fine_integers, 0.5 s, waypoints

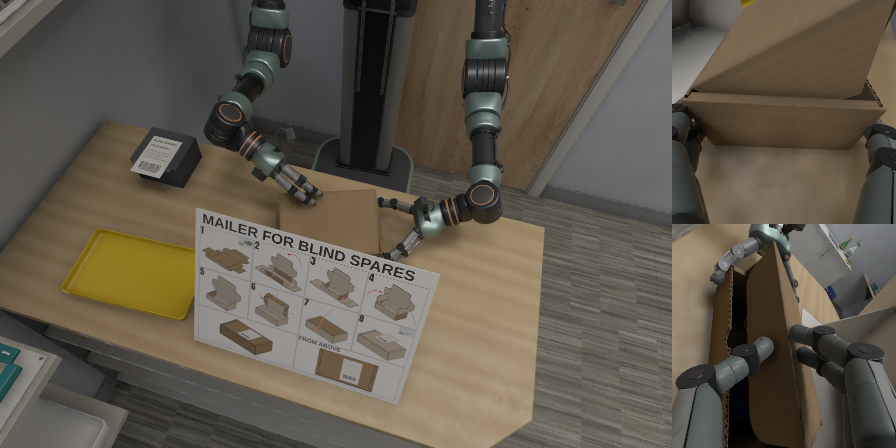R 600 -24 126, 28 87 -41, 70 11 70, 16, tips 0 -18 143, 12 12 144, -12 18 145. L 605 123 39, 25 -88 -41, -96 -28 0, 126, tips 0 78 143, 12 -79 144, -12 -77 145. Base. Camera 1144 133 905, -52 -10 -84, -22 98 1
60001,-2409,12589,-11874,-21804,-15709,1605,0,-1808,14317,1151,1243,14377,-1152,1771,14524,60514,12309,3863,17570,-13187,11363,12610,0,7753,14338,1151,-7862,14361,-1152,-7731,14460,0,0,0

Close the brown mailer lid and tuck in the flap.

59797,-2548,11590,-11595,-21992,-15929,1725,0,-1890,14392,1152,1561,14527,-1151,1587,14590,60472,12347,3855,17529,-13225,11332,12321,0,6404,14807,1151,-6686,14827,-1152,-6489,14923,13,9,-5
